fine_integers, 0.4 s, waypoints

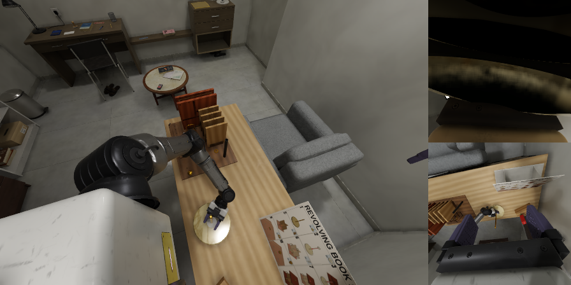R 627 5 640, 0 0 -100, 0 -100 0, 94. L 186 124 46, -68 -56 -47, 64 -77 0, 51. Base. Head 71 58. Camera 182 65 914, 17 50 -85, 95 -33 0
62699,479,64021,-31416,4,0,9400,18635,12429,4648,22848,8316,-13713,5096,0,0,0,12394,10091

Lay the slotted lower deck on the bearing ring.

62701,478,64027,-31418,5,1,9400,18654,12431,4678,22863,8324,-13695,6353,-3,0,0,12392,10091
